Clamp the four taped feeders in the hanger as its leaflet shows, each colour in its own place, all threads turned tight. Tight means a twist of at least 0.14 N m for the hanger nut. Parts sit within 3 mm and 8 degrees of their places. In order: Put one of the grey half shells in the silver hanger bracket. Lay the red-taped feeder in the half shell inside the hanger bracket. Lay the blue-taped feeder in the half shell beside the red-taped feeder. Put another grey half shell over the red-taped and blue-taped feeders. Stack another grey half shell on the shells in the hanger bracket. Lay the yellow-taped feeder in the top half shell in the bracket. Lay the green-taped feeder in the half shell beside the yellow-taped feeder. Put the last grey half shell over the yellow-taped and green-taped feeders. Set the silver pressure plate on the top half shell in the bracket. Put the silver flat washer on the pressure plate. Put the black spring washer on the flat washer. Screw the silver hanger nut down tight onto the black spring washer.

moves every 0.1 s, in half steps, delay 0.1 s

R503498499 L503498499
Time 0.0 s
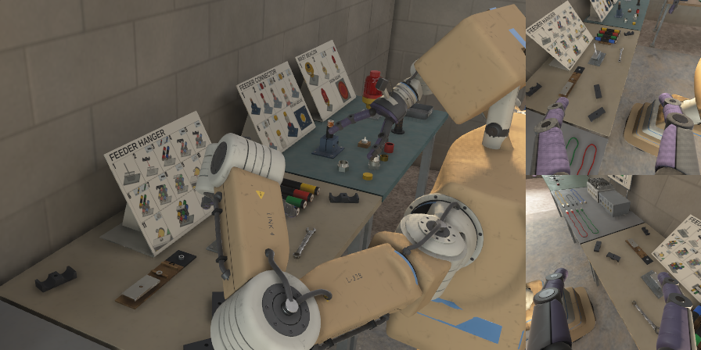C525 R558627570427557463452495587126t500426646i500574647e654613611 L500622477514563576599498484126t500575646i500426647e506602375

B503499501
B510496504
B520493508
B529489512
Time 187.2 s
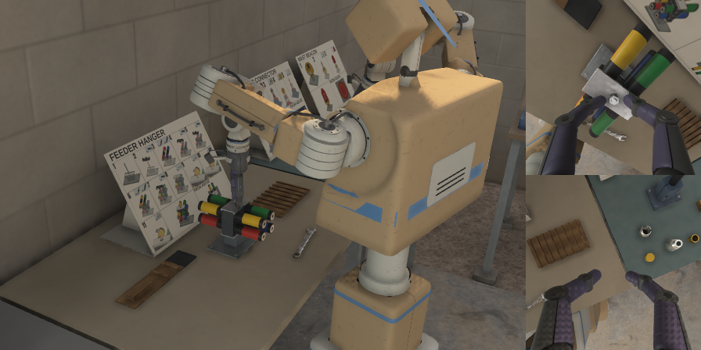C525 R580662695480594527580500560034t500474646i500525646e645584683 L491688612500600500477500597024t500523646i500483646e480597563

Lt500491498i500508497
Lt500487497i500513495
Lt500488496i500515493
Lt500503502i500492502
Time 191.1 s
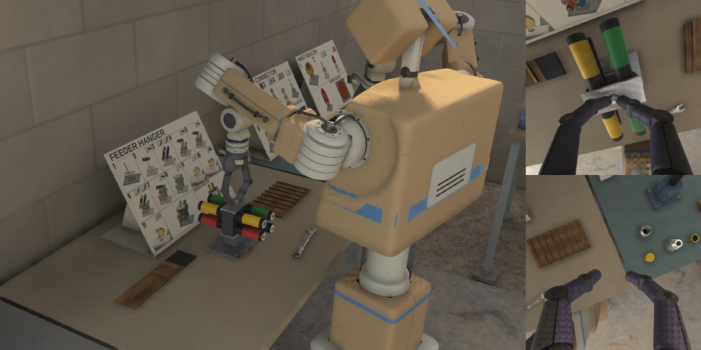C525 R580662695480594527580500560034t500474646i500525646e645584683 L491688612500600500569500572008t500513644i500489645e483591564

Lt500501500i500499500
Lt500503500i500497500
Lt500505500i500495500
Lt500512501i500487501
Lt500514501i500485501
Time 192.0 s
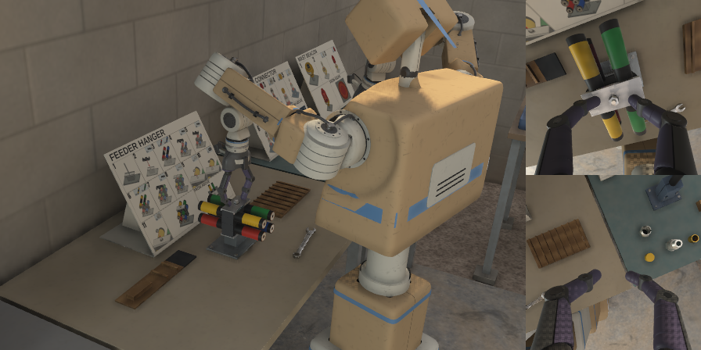C525 R580662695480594527580500560034t500474646i500525646e645584683 L491688612500600500569500572042t500531646i500473646e483591564

Lt500484496i500522494
Lt500475493i500533488
L501502494500500500500t500479493i500527489
L502496496t500509504i500485505
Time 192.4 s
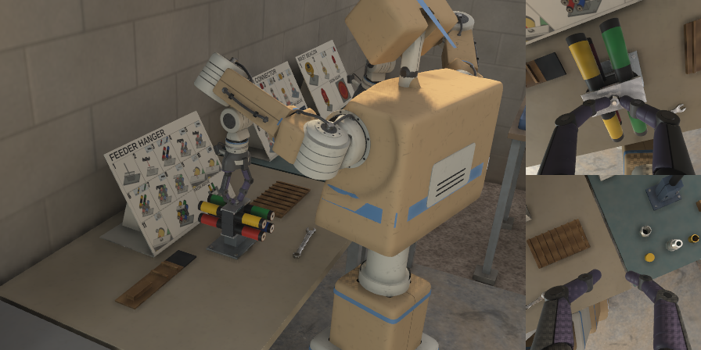C525 R580662695480594527580500560034t500474646i500525646e645584683 L491689612500600500569500572009t500515642i500490641e483591564

L504480497t500514505i500480506
L501462494t500515505i500478506
L489438481504500502500t500506501i500490502
L475424465504500504500t500499500i500499500
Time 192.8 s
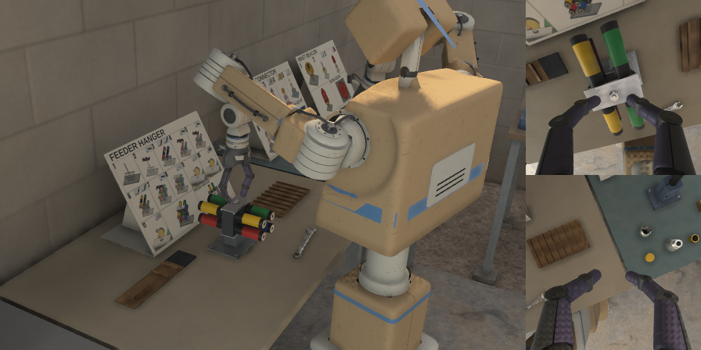C525 R580662695480594527580500560034t500474646i500525646e645584683 L491684612500600500570500572041t500529647i500471648e483589563

L463426444507500508500t500497499i500504499
L452440427508500511500
L444454419512500512500
L442464415512500512500
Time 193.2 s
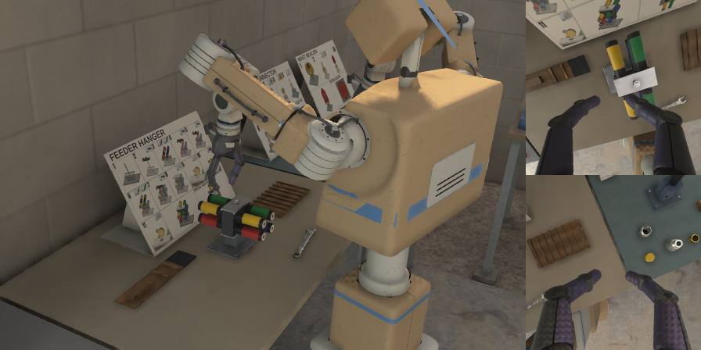C525 R580662695480594527580500560034t500474646i500525646e645584683 L482670600493600507570500572036t500526646i500474647e478578549

L440472414512500512500e471482396
L439478412511500514500
L439482412511500514500
L439486412512500512500
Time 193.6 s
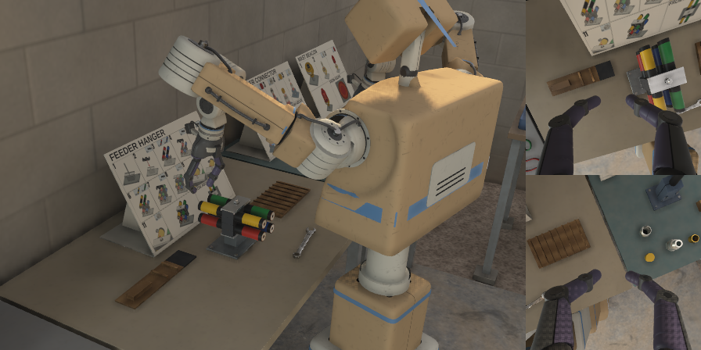C525 R580662695480594527580500560034t500474646i500525646e645584683 L469665583484597516570500572036t500526646i500474647e471574526

L440488414510500512500e485538381
L443490418508500511500
L455492438505500507500
L470494456
